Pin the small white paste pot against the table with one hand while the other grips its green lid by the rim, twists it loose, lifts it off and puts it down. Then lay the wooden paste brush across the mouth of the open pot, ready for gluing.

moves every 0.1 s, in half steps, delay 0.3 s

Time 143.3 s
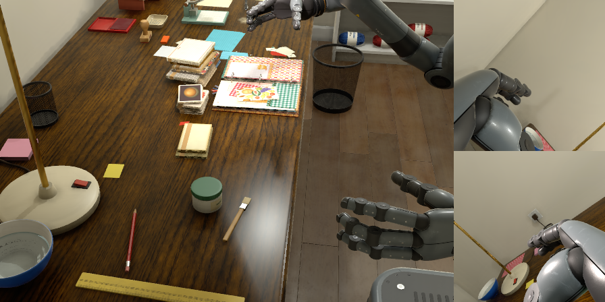C536 R525629565460516410408495540096t517487622i529606624m506607625r482607621e642671581 L545612386430507571571512569096t517513622i529394624m506393625r482393621e665661396

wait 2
Rr501490501
Rr504458495
Rr505437468
Rr503449449
Rr501478455
Rr500497477
Rr500500492
Rr500500497
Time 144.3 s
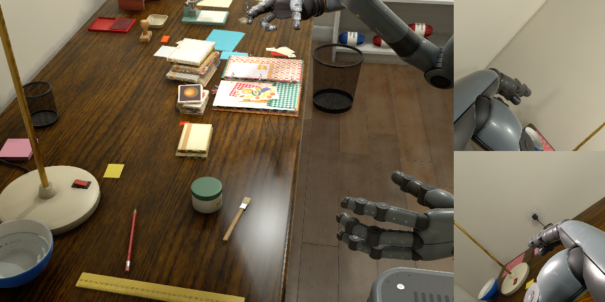C536 R525629565460516410408495540096t517487622i529606624m506607625r487540581e642671581 L545612386430507571571512569096t517513622i529394624m506393625r482393621e665661396

hold
Lr501511502
Lr504542495
Lr505563468
Lr504551450
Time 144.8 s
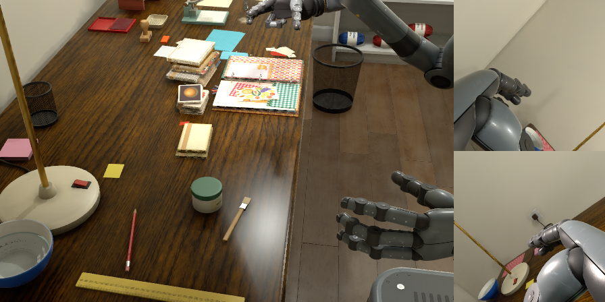C536 R525629565460516410408495540096t517487622i529606624m506607625r487540567e642671581 L545612386430507571571512569096t517513622i529394624m506393625r482393621e665661396

Lr501523457
hold
Lr500501493
Lr500499495
R494514476503506497500 L486512520491506498500
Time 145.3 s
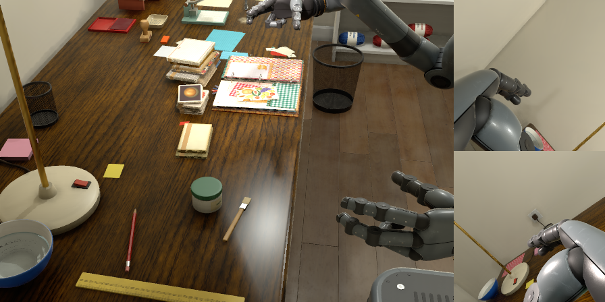C536 R525629565460516410408495540096t517487622i529606624m506607625r487540567e642671581 L545612386430507571571512569096t517513622i529394624m506393625r487460576e665661396

R485536440506516492500 L464530548480512496500
R478548414508522491500 L449544567472516492500
R476548407508524491500e496538421 L444548573471520491500
R478548408508522491500e489538404 L447546573468520491500
R478550408508522491500e489532402 L448546574468518491500
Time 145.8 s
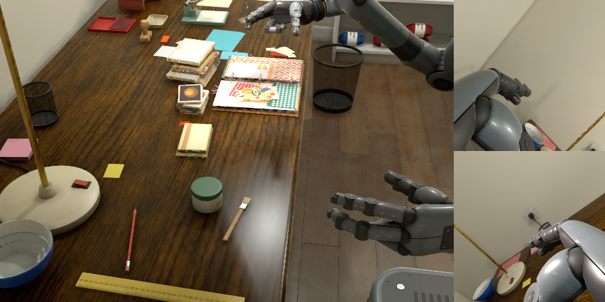C536 R523633559456519412410497544096t517487622i529606623m506607625r487540567e643673579 L541615391433513573574516565096t517513622i529394623m506393625r487460567e663661394

R478550408508524491500e494520424 L447546575468518491500
R478548408508524491500e493510447 L447546575470520493500
R478548411509524489500e487504460 L447546575471520491500
R477548410508524491500e480502465 L446548577469518490500
R477548410508524491500e469500471 L446548577468518491500
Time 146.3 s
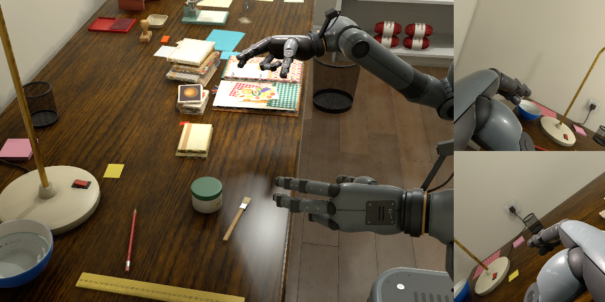C536 R516648533439529426423501564096t517487622i529606623m506607625r487540567e641681554 L526629414450542576586527543096t517513622i529394623m506393625r487460567e648657381

R478548411509522492500e459498481 L447546575470518493500
R477548410509522492500e445492488 L446546577468518491500
R475548411508524491500e432486490 L444546579468518491500
R475546411508524491500e419480487 L444546579468520491500
R477546410508522491500e412472481 L444548579470520493500
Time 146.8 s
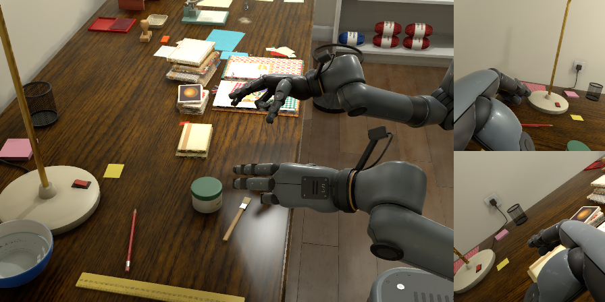C536 R510661509428541443439502579096t517487622i529606623m506607625r487540567e631681547 L512643434466565568594529519096t517513622i529394623m506393625r487460567e625650372

R475546411508522491500e412466465 L444548579470518493500
R477546413506522490500e416460445 L446546580470518493500
R483534436504516493500e441466453 L463532560475514495500
R493514471503508497500e472482477 L484514528
hold
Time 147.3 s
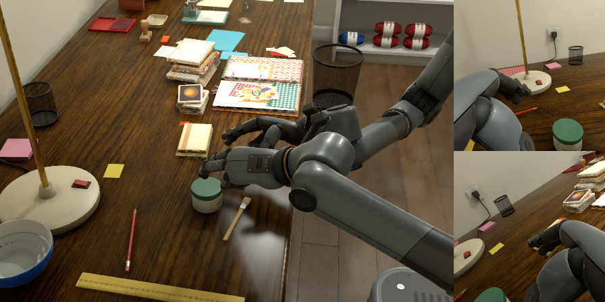C536 R503673487422549461456500590096t517487622i529606623m506607625r487540567e613675542 L499656452481583552597524496096t517513622i529394623m506393625r487460567e601646375

hold
hold
L497500500
hold
R499500502
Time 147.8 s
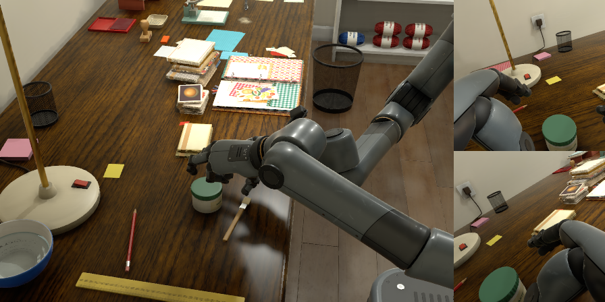C536 R501678479421553469463500593096t517487622i529606623m506607625r487540567e605671536 L494660460486589544597521488096t517513622i529394623m506393625r487460567e591646380

hold
hold
R498502499t500501500 L499502504498500499500t500499500m500501500
R484512494i500499500m500499500e483490501 L490512515488498495500t500494502i499506501m500506500
R468524491t500509503i500495502m500495501r500500499e466478503 L481522529476496491500t500489502i499511501m500512500
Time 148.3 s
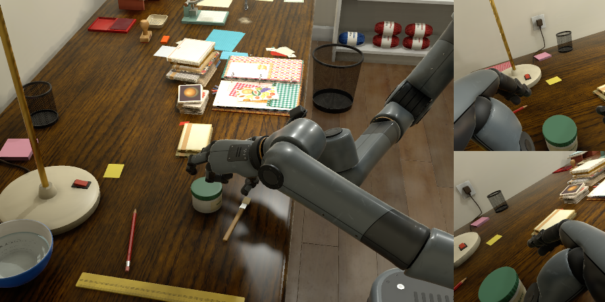C536 R501678479421553468463500593096t517487622i529606623m506607625r487540567e605671536 L494660460486589544597521488096t517513622i529394623m506393625r487460567e591646380

R458532491t500503501i500499500m500498500r500501500e459470499 L475528536471494488500t500487501i499507501m500512500
R459532489i500499501m500498500r500500501e461470496 L473526538469492490500t500496500i500505500m500505500
R463528488r500500501e464470490 L475526536469494490500t500498499i500504500m500504500
R466524487e466470487 L478526536469494490500t500498500i500502500
R469520490e473472485 L478526536469494490500t500489501i500504501m500506500r500500498
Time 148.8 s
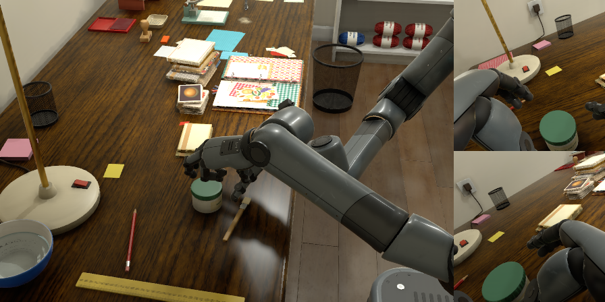C536 R495683477421553469463500593094t517492623i529603624m506604625r487540566e599666536 L491664464491595531598513488082t517502624i528404625m506404625r487460567e582644386

R477516493e482478487 L478524536471494491500t500499500i500501500m500501500r500501500
R488508495e491488492 L486514522481496495500m500499500r500500501
L496504507r500500501
hold
Lt500503500
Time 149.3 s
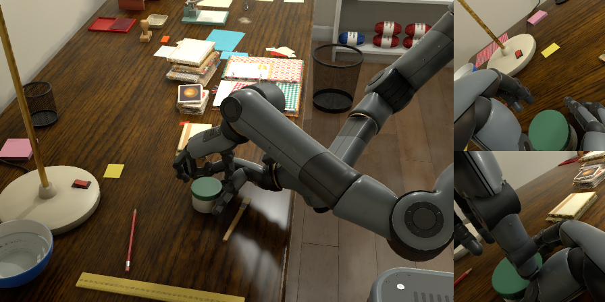C536 R486690474421553468463500593096t517491623i529603624m506604625r487540567e591659532 L484672474500600501600500493070t517496624i528408625m506409625r487460566e565639403

Lt500503500
Lt500504500
Rt500505501i499494501m500496500 L500506500
R499498502 L500514500t500504499
Ri500495500m500496500e492494504 L500520500
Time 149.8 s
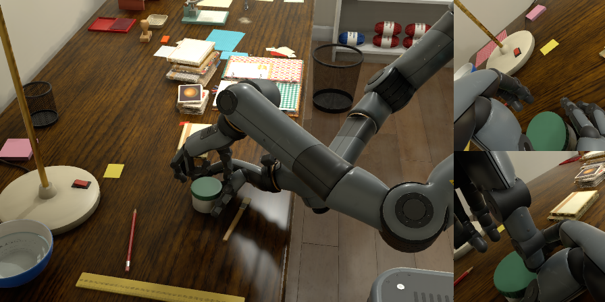C536 R486690474421553468462500593096t517490623i529603624m506604625r487540567e591659532 L484672474500600500600500493073t517497624i528408625m506408625r487460567e565639403

R497496500i500497500m500495500 L500526500t500504499
Ri500497499 L501528498t500505499
Rt502500501i500497500m500495500 L504526498
Rt502496499i500497500m500495500 L504524498t499507499
Ri500495500m500495500 L503518500
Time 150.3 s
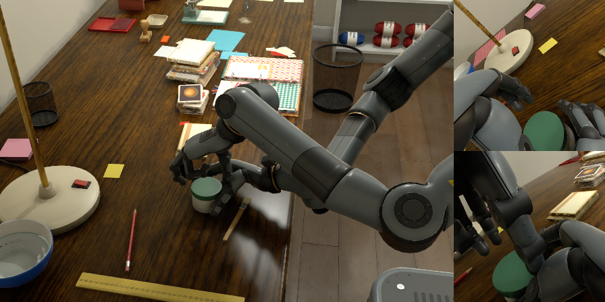C536 R486690474421553469463499593085t515494623i528595625m506597625r487540567e590658532 L483675474500600500600500493072t517496624i528408625m506408625r487460567e566640404

Rm500495500 L503518500t499507500
Ri500496500m500495500 L503518500
Ri500496500m500495500 L504518498
Ri500496500m500495500 Lt500504499
Ri500496500m500495500
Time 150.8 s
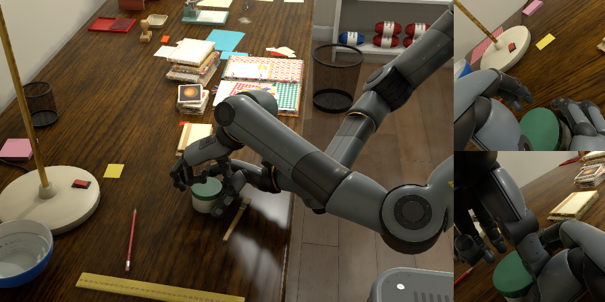C536 R486690474421552468462499593082t514490622i527589625m506590625r487540567e590658532 L483679474500600500600500493076t516500624i528408625m506408625r487460567e566641404

Ri500495500m500495500
Ri500495500m500495500
Ri500495500m500495500 Lt500503499
Ri500495500m500501500
Ri500495500m500502500
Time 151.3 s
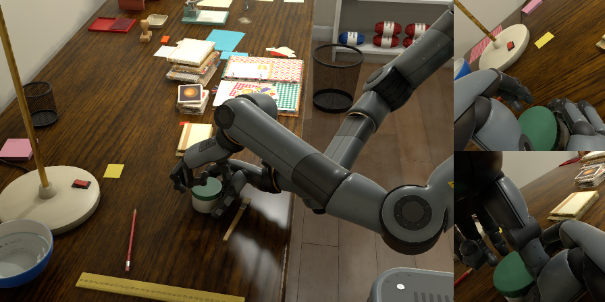C536 R486690474421552468463499593075t515490622i527582625m506582625r487540567e590658532 L483680474501600500600499493076t517500624i528408625m506408625r487460567e566641404

Ri500498500 L504508498499498502500t500501499i500501500m500501500
Rt502513503i500496499m500494499r500500499 L504508498499490502500t500497500m500502500r500500499
Rt503526503i499491498m500487497r500500497 L504508501500478503500t500492501i500504500m500504500r500500497
Rt503539502i499484497m500483496 L504506501500474503500t500500501i500501500m500501500r500499500
Rt503535499i499483497m500485496r500500497 L504506501499474502500t501501500r500500501e491492508
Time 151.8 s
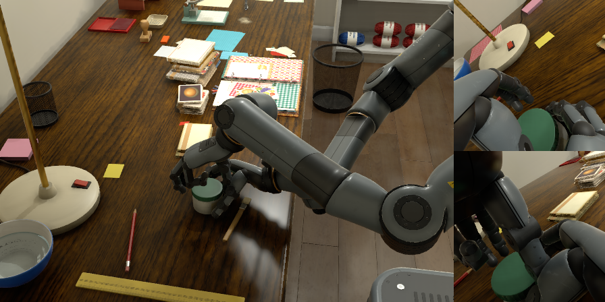C536 R486690474421552469463499593073t515490622i526577625m506582625r487540567e590658532 L483680474501600500600499494074t517498623i528408625m506408625r487460567e566641404

Rt503534497i498481496m500483495r500500497 L502506501499482502500
Rr500500497 Lt502503499m500499500
Rr500500497 Lt501503499
Rt504534498r500500497
Lt500498500i500502500m500503500
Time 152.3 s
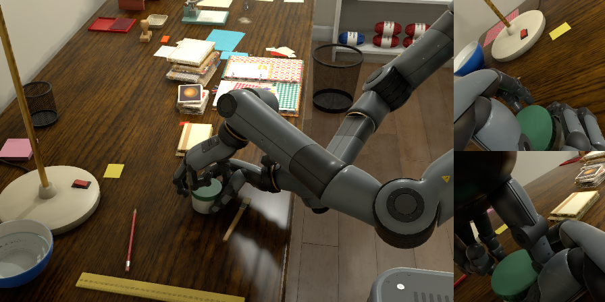C536 R486690474421553468462500593056t514503625i526576625m506576624r487540562e590658532 L483681474501600500599499514070t517496624i528410625m506410625r487460567e564640407

Rr500501497 L500500497t499494500i500504500m500505500
Re493492505 L498500493t499494500i500504500m500505500
R500500500 Lt499494500i500504500m500505500
Rr500501499e491492508 Lt499500500i500504500m500505500
R502502501 Li500504500m500505500
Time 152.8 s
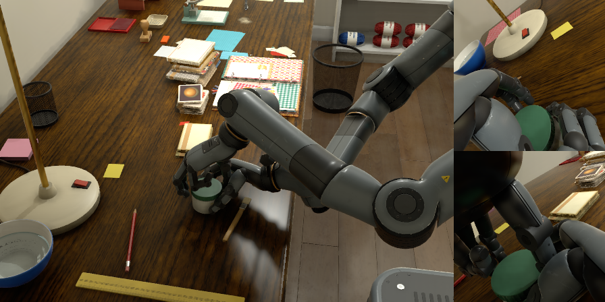C536 R486690474421553468462500593056t514502625i526575625m506576624r487541559e590658532 L483681474500600500599500514067t518495623i527411625m506412625r487460567e564640407

R500502503499500502500e492492509 L500498500500498500500i500504500m500499500
L500498500i500505500m500499500
Li500505500
L500500500500498500500t500485500i500506500m500507499r500500499e497492497
Lt501471497i499512498m500514497r500500497e495486496
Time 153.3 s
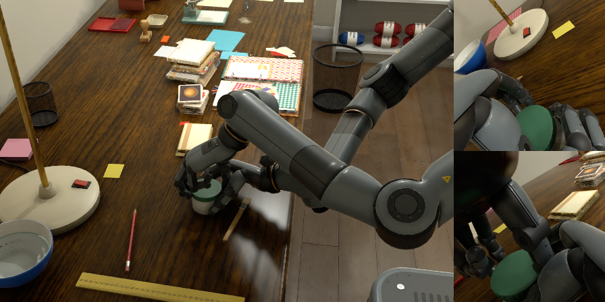C536 R486690474421553468463500593056t515502625i526575625m506575624r487542557e587655534 L483681473500600500599500515062t517495623i527418625m506416625r487460567e564640407

L501498498500494500500t502460493i499518497m500518496
L501498498500490500500r500500497e493488502
L500498500500486500500t503461492i499519497m500519496r500500497e489484504
L498498499500482500500m500519495r500500497
L500498497500480500500t505461492r500500497e489486509
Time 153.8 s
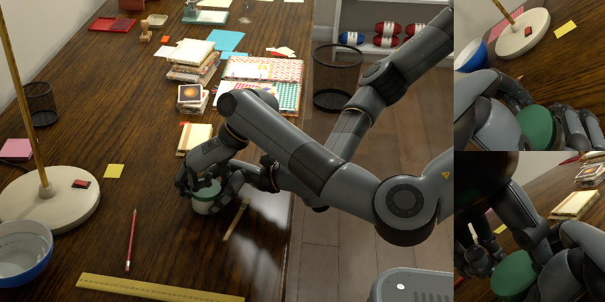C536 R486690474421553468462500593056t515502625i526575625m506575624r486542557e587655534 L483681473500600500598500519057t516492624i527419625m506418624r487460564e563637406

L500498497500480500500
L500500497498478499500t508461492m500520495r500499497e486480514
R502502504t507535498i499484496r500501500 L498500499498474499500e483474517
L500500497498472499500t512461492r500499498e482472519
L500500497500468500500e483474520
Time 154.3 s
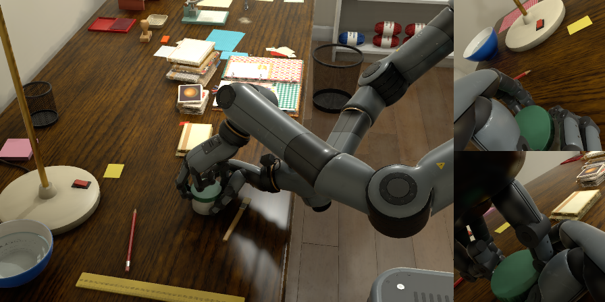C536 R486690474422553467461500592056t513502624i526574625m506575624r486542557e587655534 L483681473500600501595500532057t512492623i527420625m506417625r487460560e561635408

L500500497500466500500e484476526
L500498497498466499500t513460492r500499499e484476528
L501498498498476499500
Rt508535498i499483496 L500500500
hold
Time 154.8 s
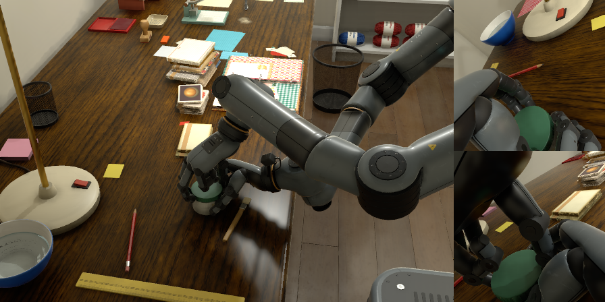C536 R486690474422553466461500592056t513502624i526574625m506575624r486543557e587656535 L483681473500600501585500553057t512492623i527421625m506418625r487459557e557628413

L500500500
L500500500500496500500t502463492i498517497m500515496
Rt503536498m500485496 L500502500500478500500t501468495i499514498m500513497e490486521
L500502500500460500500t501472496i499513498m500511498e483472538
L500500500498450499500t501475497i499511499m500510498e483466548
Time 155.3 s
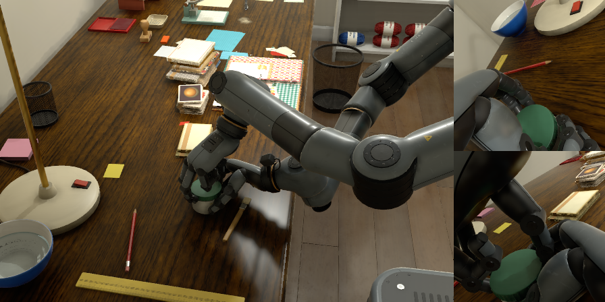C536 R486690474421553468462500593056t516502625i526575625m506575624r486543557e587656534 L483681473500600500579500561057t521492624i527420625m506419624r486458556e555626415

L500500500498452499500t501477497e485472552
L500500500500470500500t501478498i499510499m500510498
Lt502479498m500509498
Lt503480498
Li499509499
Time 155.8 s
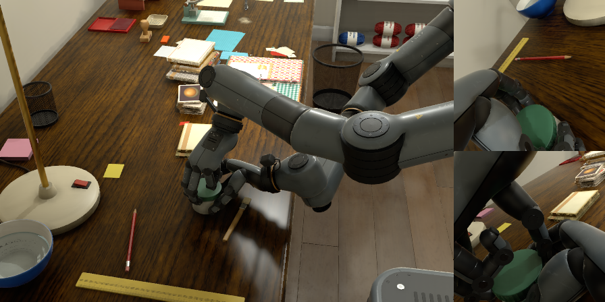C536 R486690474421553468462500593056t515502625i526575625m506575624r486543557e587655534 L483681473500600500555500584057t519492624i527419625m506418624r486458556e552620425

Lt502485499i499507499m500507499
L500500500500498500500t501495500i500502500m500502500
Re494494500 L500500500500496500500t500501500i500499500m500499500
R500502500 L503500500t500501500i500499500m500499500
Lt501501500i500498500m500498500
L504500501500512500500t501502500i500498500m500498500
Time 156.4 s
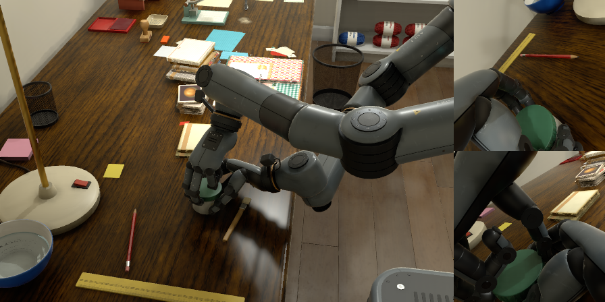C536 R486690474421553468462500593056t515502625i526575624m506575624r486543557e587655534 L483681473500600500551500586059t517494624i527419625m506418624r486458556e552620426

R500504500 L503500503500526500500t500506500i501493500m500494500r500501502
L504500501498534499500i501493500m500494500r500501505
L504500501500538500500t498505499r500501505
L500500500501550498500t498503499r500501506
L498500499501564498500t499500500r500501505
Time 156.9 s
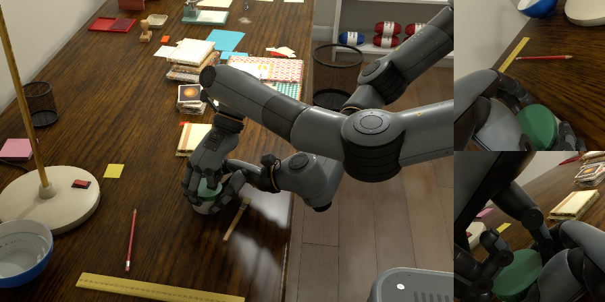C536 R486690474421552468462500593056t516502625i526575624m506575624r486543557e587655535 L484681473500600500560500580067t518496624i527413625m506413624r487458558e552620423

L500498497500570500500t500498500r500501504
Rt503535497 L501498498502570501500t500497500
L500500500503570500500r500500501
L498500499501566498500
L498498496500542500500t498499500
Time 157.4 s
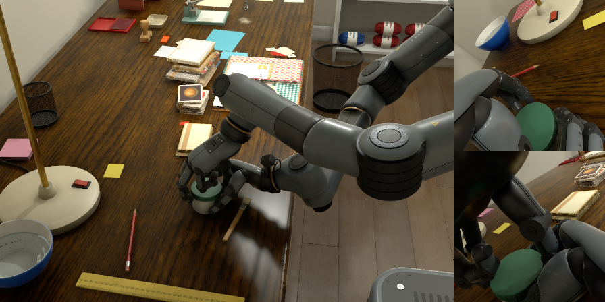C536 R486690474421553468462500593056t515502625i526575624m506575624r486543557e587655534 L484680473500600500595500531072t517498623i528410625m506410624r487460566e556617407

L500500494t496500500
Lt494502500
Lt493503500
Lt495498499i500503500m500503500
L500502494500502500500t496492499i499509500m500508500
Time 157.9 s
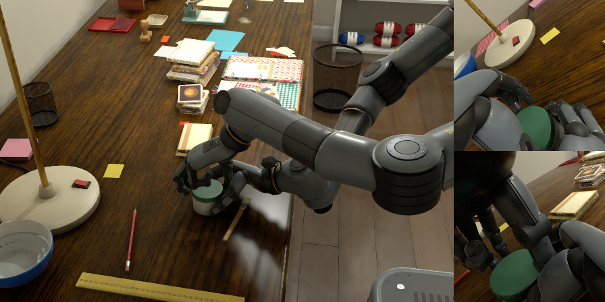C536 R486690473421553469463499593056t515502624i526574624m506575624r486543557e587655534 L484680473500600500600500501068t521494624i528410625m506410624r487460566e559616401

Lt497491499i499512500m500512500
L498502493500502500500t497503500i499512500m500508500
L498502493500498500500t497497500i500501500m500501500
L500502494500472500500t498489499i500501500m500502499r500500498
L501502496498446499500t498481499i500503500m500504499r500500497
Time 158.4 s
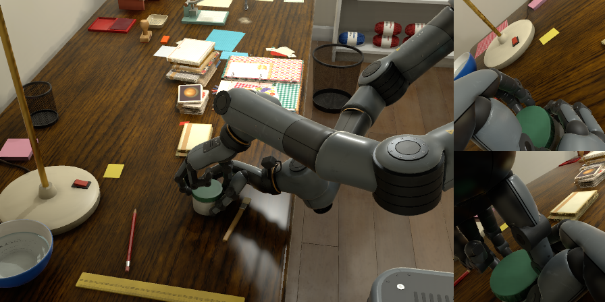C536 R486690473421553469463499593056t515502624i526574624m506575624r486543557e587655534 L484680473499600500600501499059t520492624i527418625m506416625r487460566e559616401

L498502499498432499500t500482499i500506500m500507499
L497500497500428500500t500483498i499508499m500509498r500500497
L498500496499428502500r500500497
L500500497497430500500m500509499
L500500500498430499500t501483498r500500497
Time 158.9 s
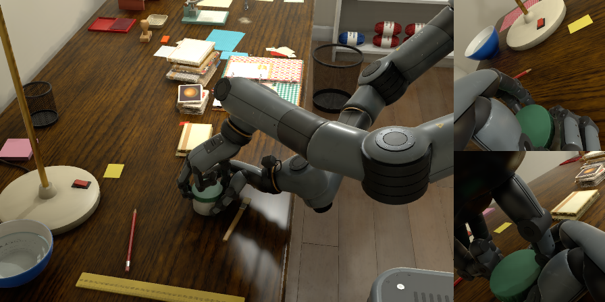C536 R486690474421553468462500593056t515501624i526574624m506575624r486543557e587655534 L484680473500600500593500538058t518490624i527416625m506414625r487460563e556617407

L500500500498434499500e489514566
L501500498498458499500
L503500500498484499500r500499498
Rt504537498i499486497m500487496
hold
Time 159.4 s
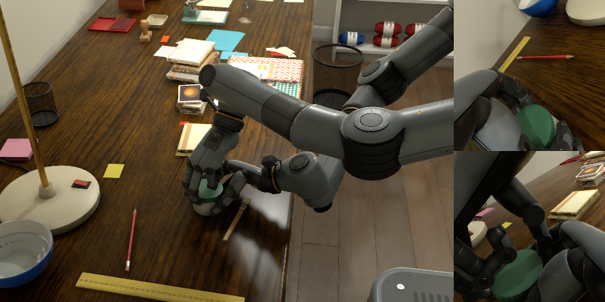C536 R486690474421553467462500592056t514500624i526573624m506574624r486543557e587655535 L484680473500600500552500585058t518490624i527417624m506415624r487460559e552619425

Lt502487499i499506500m500507499r500499499
L500500500500498500500t501496500i500502500m500502500r500500501
Lt500501500i500499500m500499500
L500500500500498500500t500501500i500499500r500501501
L500500500500502500500t500501500i500498500m500498500
L500500500500528500500t500502500i500497500m500497500
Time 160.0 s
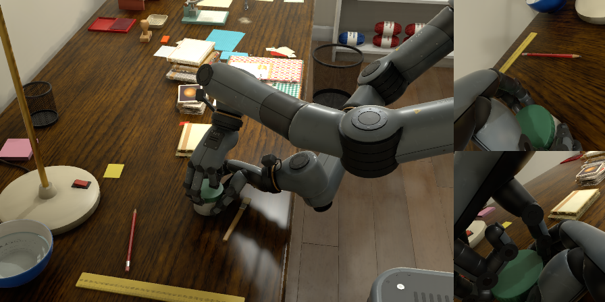C536 R486690474422553467462500592056t514500624i526573624m506574624r486543557e587655535 L484680473500600500550500587060t518491624i527416624m506414625r487459558e552619425

L500500500500558500500t499506500i501495500m500495500r500500501
L501500498500574500500m500497500r500500504
L501500498500576500500t498504500m500499500r500501506
L502500501501576498500t499500500r500500506
L500500503501574498500r500500504
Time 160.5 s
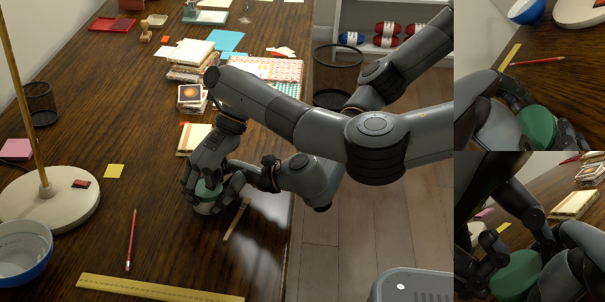C536 R486690474421552468462500593056t514501624i526574624m506574624r486543557e587655534 L484680472499600500576500565070t518497624i527411624m506410625r487459560e553618416

L499498502503576500500e526500441
L500498500503570500500r500500501
L498500496502544501500r500500501
Lt495502499
L501502496500504500500t494503499
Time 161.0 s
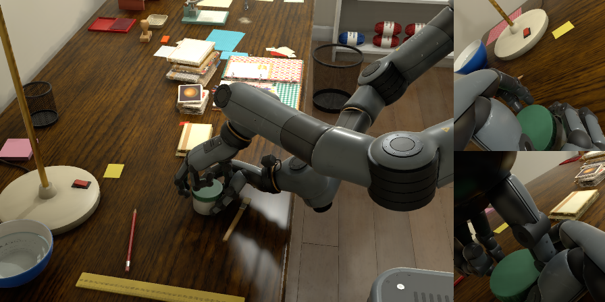C536 R486690474421553468463500593056t514501624i526574624m506575624r486543557e587655534 L484680473500600500600500502069t521495624i528410624m506410625r487460566e559616401

Lt493503499
Lt494502499i500504500m500503500
L500502494500502500500t496502499i499509500m500508500
L500502494500504500500i499513500m500512500
Li499513500m500512500
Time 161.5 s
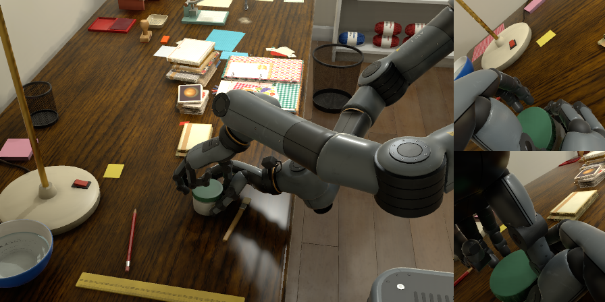C536 R486690473421552469463499593056t514501624i526574624m506575624r486543557e587655534 L484680473500600500600500496067t520494624i527410624m506410625r487460567e559616400

L500502494500498500500t496499500i500501500m500500499
L502502494500472500500t496491500i500499500m500501499r500500499
L502502494498444499500t497483500i500502500m500503499r500500497
L500502497498430499500t499482499i499508500m500508499
L498502499499424502500t501484499i499509499r500500497
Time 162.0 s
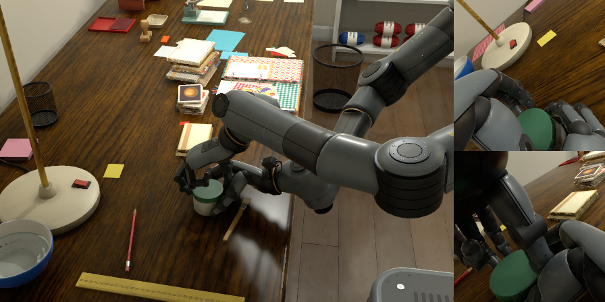C536 R486690473421552469463499593056t514501624i526574624m506574624r486543557e587655534 L484680473500600500600500498060t520495624i527420625m506417625r487460567e559616400

L498500499499424502500i499510499r500500497
L500500497497426500500r500500497
Rt505537498i499485496 L500500500498426499500t501484499r500500497
L502502501498432499500
L502500501498458499500r500499497
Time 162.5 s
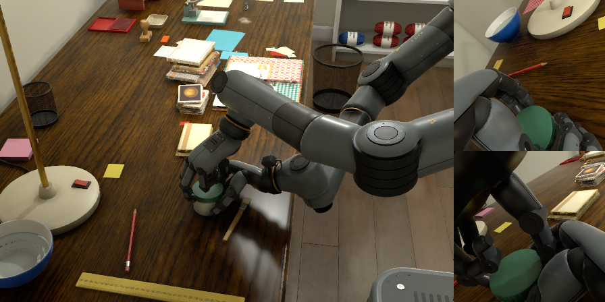C536 R486690473421553468462500593056t514501624i526574624m506574624r486543557e587655534 L484680472500600501580500560058t519492624i527418625m506416625r487460562e554617412

hold
hold
L503502500500498500500t501488499i499507499m500506499
L502502501t500496500i500502500m500502500
L502502501498498499500t500501500i500499500m500499500r500500501
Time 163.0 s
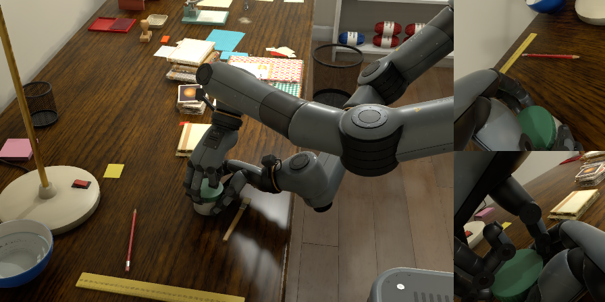C536 R486690474421553468462500592056t514501624i526573624m506574624r486543557e587655535 L484680472500600500551500586058t519492624i527418625m506417625r487459558e552619425

L502500501500504500500t500501500i500499500m500498500
L500500503500532500500t500502500i500498500m500498500
L500502503501562498500t499502500i500498500m500497500e511498441
L502502501501578498500t498504500i500496500m500496500
L500500500501580498500t499504500
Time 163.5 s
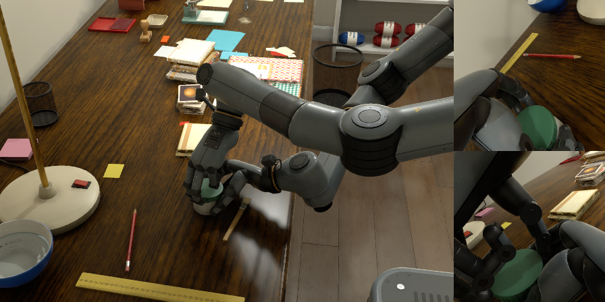C536 R486690474421552468462500593056t515501624i526574624m506574624r486543557e587655535 L484680472499600500557501582062t520494624i527416625m506415625r487459559e552618423

L502498501501580498500t500502500i500496500m500497500r500501501
L500500503503582500500t499499500r500501504
L500498503503580500500m500499500r500501506
L499498502502576501500t498499500r500500505
L498498499502548501500r500500503
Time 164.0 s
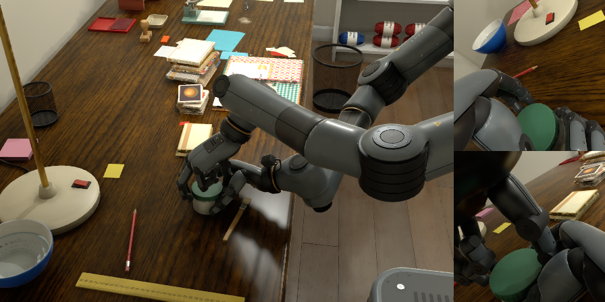C536 R486690474421553468462500593056t515501624i526574624m506574624r486543557e587655534 L484680472500600499597500525071t519498624i527411625m506410625r487460560e557616405

Lt494502499
L501502496502506501500t493503499
Lt492504499
Lt491504498
Lt493503499i500503500m500503500r500500501
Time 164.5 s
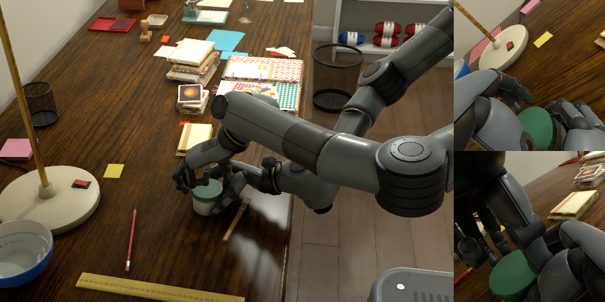C536 R486690473421552469463499593056t515501624i526574624m506575624r486543557e587655533 L484680473500600500600500491068t522494624i527411625m506410625r487460565e560616399

L501500496500504500500t495503499i499508500m500508500
L501500496500506500500t496503500i499512500m500512500r500500501
Li499512500m500512500
L501500496500500500500t496501500m500500499
L501502496500472500500t496493500i500499500m500501499
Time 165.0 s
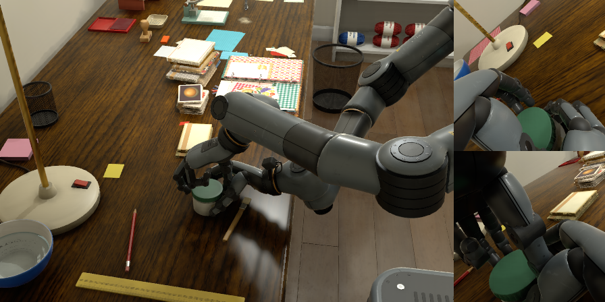C536 R486690473421552469463499593056t516501624i526574624m506575624r486543557e587655533 L484680473500600500600500491061t521494624i527418625m506416625r487460566e560616399

Rt503536498m500486496 L503502497499444502500t497485499i500501499m500503498r500500497
L501500498499428502500t499482499i500505499m500508499
L500500497497424500500t500485499r500500497
L500500497497422500500t500486499i499509500m500511499r500500497e478514563
R496502507 L500500497497422500500r500500497
